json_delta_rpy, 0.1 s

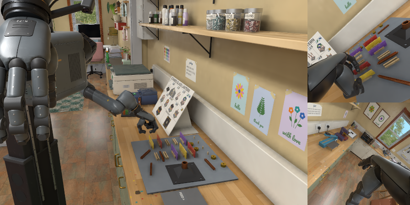R 479 -500 529, -1 0 -100, 50 -87 -1, 96, tips 17 -13 122, 29 106 123, 6 107 125, -18 107 121. L 325 330 91, -2 2 -100, -80 -60 0, 7, tips 17 -29 107, 25 -61 108, 6 -44 75, -13 -40 66. Base. Camera 740 -762 660, -31 89 -32, 94 33 0

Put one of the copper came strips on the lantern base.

{"left": {"position": {"x": 3.8, "y": -19.1, "z": -10.7}, "rotation": {"roll": -0.5, "pitch": 0.0, "yaw": -6.6}, "grip": 0.08}}
